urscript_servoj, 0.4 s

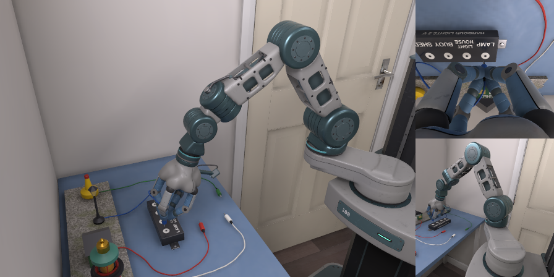R joints 68 -51 27 109 -2 23 -49, 572 -286 91, 35 -7 -93, 79 55 26, 5, tips 0 -11 157, 9 0 158, 0 13 158, -15 0 158. Torso joints 585. Camera 881 338 699, -50 -72 -48, -82 57 1
servoj([1.1938, -0.8821, 0.4663, 1.9012, -0.0419, 0.4069, -0.8630])
rq_move(247)
set_thumb([0.000, -0.011, 0.157])
set_index([0.009, 0.000, 0.158])
set_middle([0.000, 0.013, 0.158])
set_ring([-0.015, 0.000, 0.158])
set_torso([0.585])

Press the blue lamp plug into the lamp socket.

servoj([1.1975, -0.8792, 0.4708, 1.9017, -0.0547, 0.4046, -0.8619])
rq_move(255)
set_thumb([0.000, -0.005, 0.155])
set_index([0.000, 0.000, 0.153])
set_middle([0.000, 0.004, 0.153])
set_ring([-0.005, 0.000, 0.154])
